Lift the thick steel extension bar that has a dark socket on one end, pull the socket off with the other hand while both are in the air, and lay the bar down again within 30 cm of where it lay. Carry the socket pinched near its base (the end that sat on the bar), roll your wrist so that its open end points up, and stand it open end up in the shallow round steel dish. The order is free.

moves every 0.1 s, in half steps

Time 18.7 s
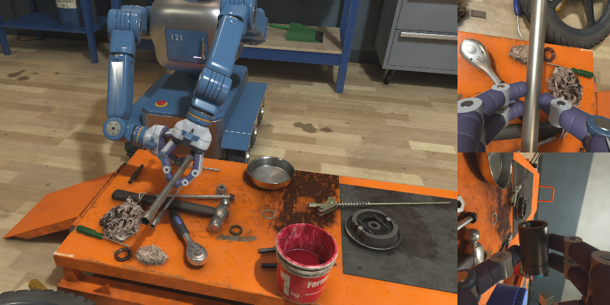C532 R476635476596513474515402509021t500481644i512520646m488520646e421566546 L468629434461587470408468524009t500512643i512487646m488486646e506550528

R501498497513502495500 L528502503494510496500
R500498496524504490500 L548508501492518492500
R501498493534506488500 L565512500490526487500
R502500488543508484500 L588520502487534484500
R502498484550510481500 L605524501483540481500
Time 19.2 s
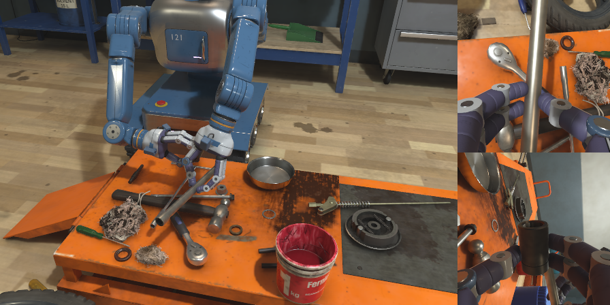C532 R476636473596510473505402480021t500481644i512520646m488520646e420569545 L485633433464589471414480546009t500512643i512487646m488486646e514550527

R502500484554510479500 L613526500482542479500
R502500484556510478500 L613526500482542479500
R502500484556510478500 L613528500482542479500
R502500484556510478500 L610528499482542479500
R500498485554510479500 L602528500482540479500
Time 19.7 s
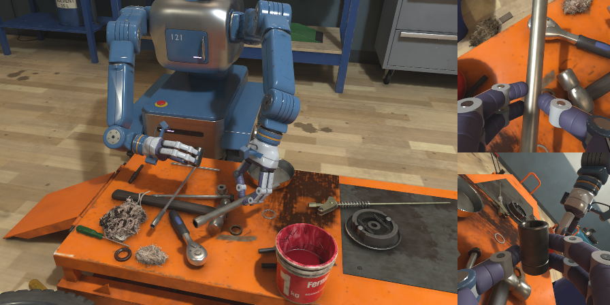C532 R477637468595507469484426435021t500481644i512520646m488520646e419574545 L514642432469590470436503577009t500512643i512487646m488486646e529554526

R500498485554510479500 L590532501486534482500
R502498484556510478500 L570542501489526485500
R503500486556510478500 L548550501492520491500
R503500486556510478500 L526558500
R501498487552510480500 L509560501497504497500
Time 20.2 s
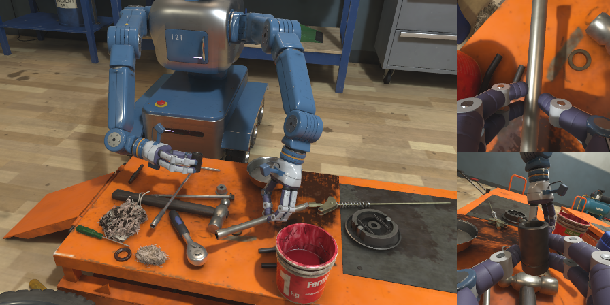C532 R477638463593507464467470410021t500481644i512520646m488520646e419577544 L528656431472591469452514587009t500512643i512487646m488486646e536565524

R502498488546510480500 L499558503
R501496491539508484500 L497550503
R500496496528504488500 L494538502
R499496498519502494500 L495528504
L498518505
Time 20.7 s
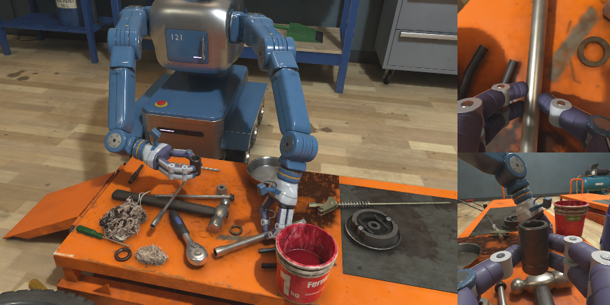C532 R477638460592508461461500408021t500481644i512520646m488520646e419579544 L527668430473591469453515587009t500512643i512487646m488486646e534577522

R502496504502502499500 L501512506
L499506507
L499502507
L499502509501500502500
L499502509
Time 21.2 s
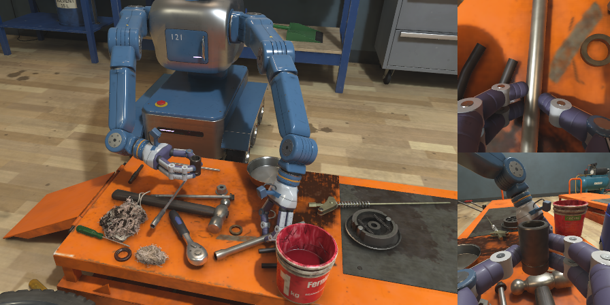C532 R477638460592507461460500408021t500481644i512520646m488520646e419578544 L527669430472591469453515587009t500512643i512487646m488486646e533580521

hold
hold
hold
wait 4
L499504509t500480490i500517493m500518493
Lt500501500i500501500m500501500
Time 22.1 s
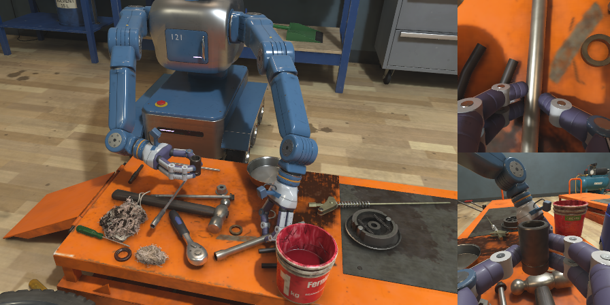C532 R477638460592507461460500408021t500481644i512520646m488520646e419578544 L527669429472591469453515587010t500513643i512487646m488486646e533580522

Lt500502500i500498500m500498500
Lt500503500i500496500m500496500
Lt500502500i500495500m500495501
R502498504 Lt500502500
Lt500502500m500496501
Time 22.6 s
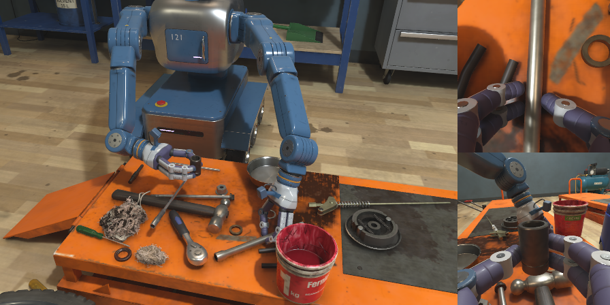C532 R477638460592507461460500408021t500481644i512520646m488520646e419579544 L527670429472591469453515587017t500517643i512482646m488484645e533581521

R500498504 Lm500495501
hold
Lt500502500m500495501
L500500511m500495501
L501494513
L501478513
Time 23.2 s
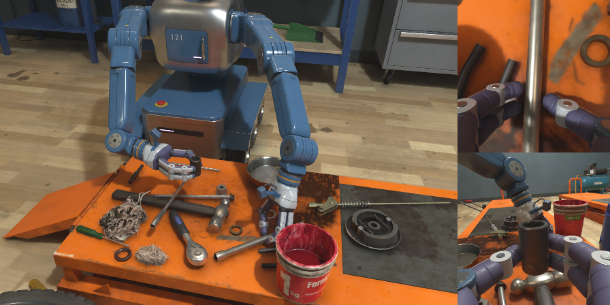C532 R477638460592508461460500408021t500481644i512520646m488520646e419579544 L527669430472591469453515587021t500518643i512481646m488479646e534580522

L503458512t500500501i500499500m500498501
L503436512t500501501i500498500m500500501
L501420513502498499500t500502502m500501500
L492406517504494498500t500503502i500498501
L478406525507490497500
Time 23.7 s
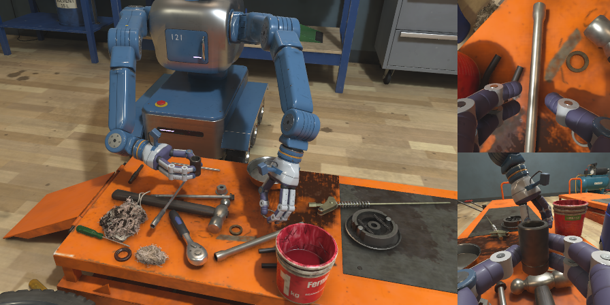C532 R477638460592507461460500408021t500481644i512520646m488520646e419579544 L526651432473591470450514586025t500521645i512479647m488478647e535564524

L459412532511482495500t500502501i500499500
L438422539516474496500
L422430546521470493500
L412438553523466492500
L406438555525462492500
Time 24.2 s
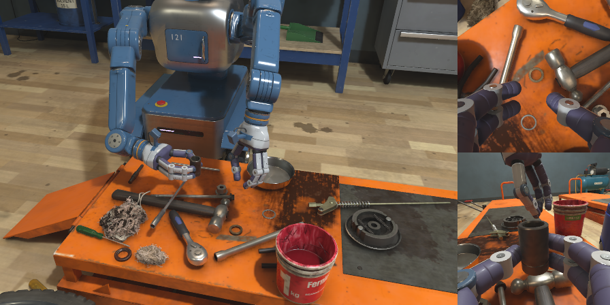C532 R477638460592507461460500408021t500481644i512520646m488520646e419579544 L508633443485597479431505572026t500522646i512479646m488478646e525543530

L406440555525462493500
L403442554525462493500
L407448553524464494500
L416456549522468495500
L434470539518474497500
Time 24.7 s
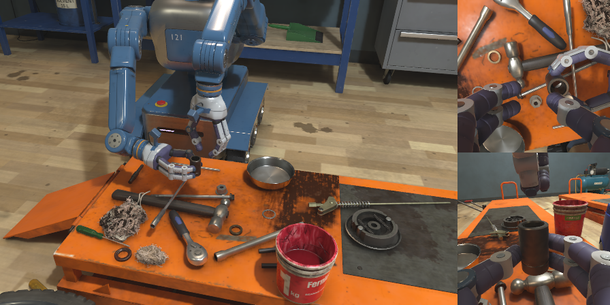C532 R477638460592507461460500408021t500481644i512520646m488520646e419579544 L485620456495600497412498547026t500522646i512479646m488478646e506537535

L453484529514480498500
L471496519508488499500
L485502511
L494502507
hold
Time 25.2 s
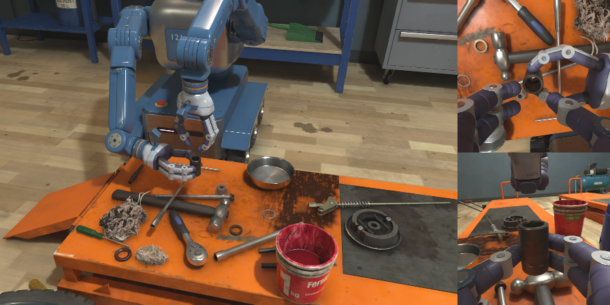C532 R477638460592507461460500408021t500481644i512520646m488520646e419579544 L479619459497600501408496540026t500522646i512479646m488478646e501538536

hold
hold
L502502504t500509500i500491500m500492500
L502506504
L499514503
L499522503502500499500
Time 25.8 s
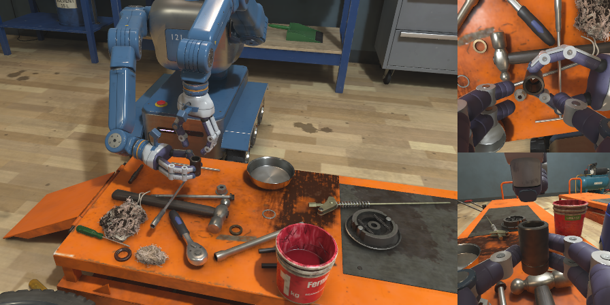C532 R477638460592507461460500408021t500481644i512520646m488520646e419579544 L479621459497600501408496540042t500530646i512471646m488472647e501539535

L500532504
L500542504m500499500
L500546504
L500550504
L500544504
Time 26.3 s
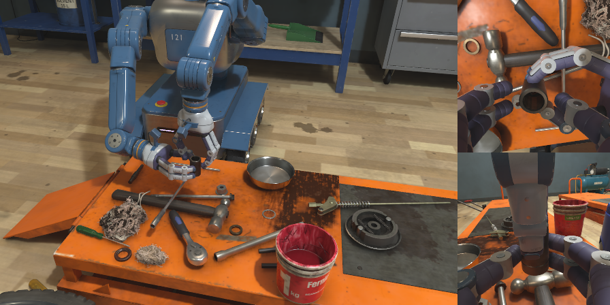C532 R477638460592508461460500408021t500481644i512520646m488520646e419579544 L478632459497600503408496540044t500531646i512470646m488470647e500544533

L498536505
L500522504
L499512503
hold
L502500504
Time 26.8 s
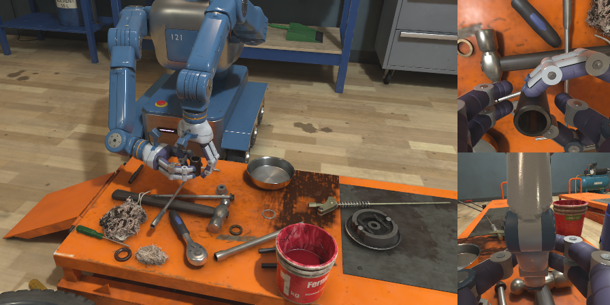C532 R477638460592508461460500408021t500481644i512520646m488520646e419579544 L478638459497600502408496540044t500531646i512470646m488470647e499546532

hold
hold
Lt500495500i500505500m500505500
hold
Lt500495500m500505500
Lt500495500i500504500m500505500
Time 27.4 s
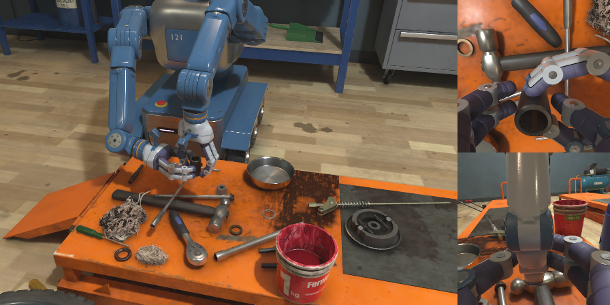C532 R477638460592507461460500408021t500481644i512520646m488520646e419579544 L478638459497600502408496540035t500527646i512474646m488475647e500546532

Lt500495500i500504500m500505500
Lt500495500i500504500m500505500
Lt500495500i500504500m500505500
Lt500500499i500504500m500505500
Lt500501499i500504500m500505500
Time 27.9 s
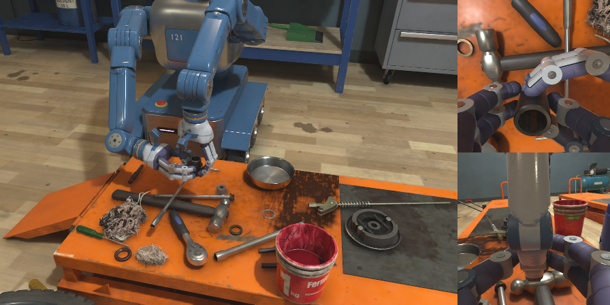C532 R477638460592507461460500408021t500481644i512520646m488520646e419579544 L478638459497600502408496540024t500522646i512479646m488481647e500546532

Lt500501500i500504500m500505500
Li500504500m500499500
Li500505500m500499500
R502496504 Lt500483494i500511496m500513495
Lt500468484i500523489m500526488
Lt500468483i500524488m500526488
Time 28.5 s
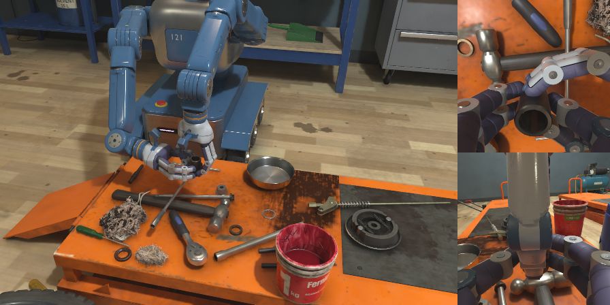C532 R477638460592507461460500408021t500481644i512520646m488520646e419579544 L478638459497600502408496540019t500521645i512484646m488485646e500546532

L500498504t500469483i500525488
Lt500469484m500525489
Lt500468483i500526488m500527488
Lt500464479i500529485m500530485
Rt500532482i500473488m500473488 Lt500459473i500534481m500534481
Rt500512495i500490497m500490497 Lt500463478i500530484m500531484
Rt500499500i500501500m500501500 Lt500466481i500528486m500528486
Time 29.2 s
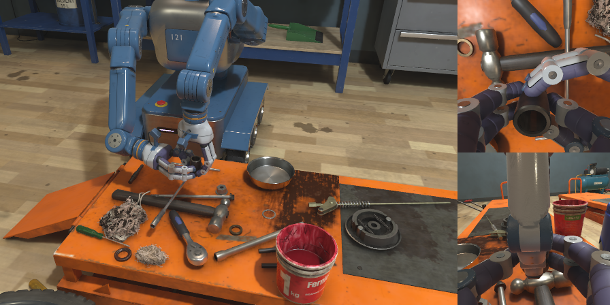C532 R477638460592508460460500408022t500480644i512520646m488520646e419579544 L478638459497600502408496540018t500520644i512484646m488485646e499546532

Rt500497500i500503500m500503500 Lt500463478i500531484m500531484
Rt500496500i500505500m500505500
Rt500488501i500512500m500512500 Lt500468483i500527487m500527487
Rt500487501i500510500m500510500 Lt500470485i500525489m500525489
Rt500492501i500507500m500507500 Lm500525488
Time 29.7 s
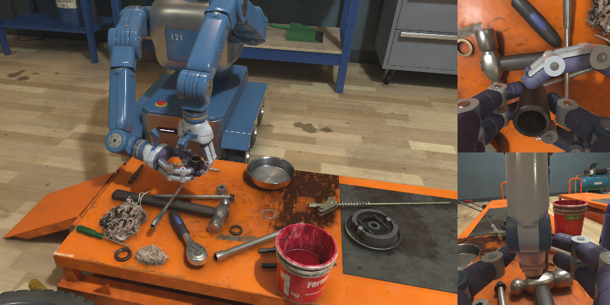C532 R477638460592507461460500408043t500469645i512530647m488530647e419579544 L478638459497600502408496540019t500520644i512484646m488485646e499546532

Rm500502500 Li500525488
hold
R500496504
R494496507 L502490504
R485494511 L503484503
R470494517 L509478507
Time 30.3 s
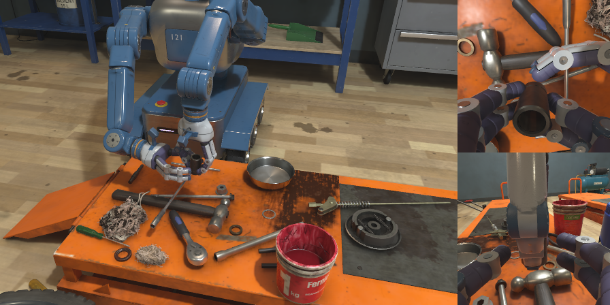C532 R475638461592508460460500408048t500467646i512532647m488532647e419578544 L478636459497600502408496540019t500520644i512483646m488485646e500545532

R457494522 L520476516
R445492528 L538480527t500468483i500527487m500527487
R441490530 L556490539t500465480i500530485m500530485
R442492527 L577504552499500498500t500461476i500533482m500533482
R454492524 L589516560498502496500t500460474i500534481m500535481
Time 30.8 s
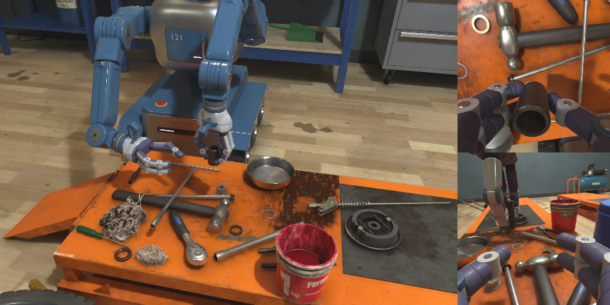C532 R460637467591507460460500408048t500467646i512532647m488532647e411571544 L492635468497600502408497540018t500520644i512483646m488485646e507535537

R467494519 L598526567
R479496511 L601528568499502498500
R491498508 L601530570499502498500
L601528568498502496500
L596530563
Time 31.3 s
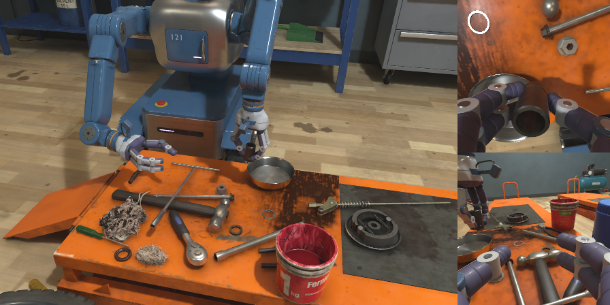C532 R456637469592507461460500408048t500467646i512532647m488532647e408569545 L518643486498600500409498542018t500519644i512483646m488485646e531526543

R501496502 L590530559500500496500
L577530552500500496500
L558528540
L539522525500500496500
L524518516
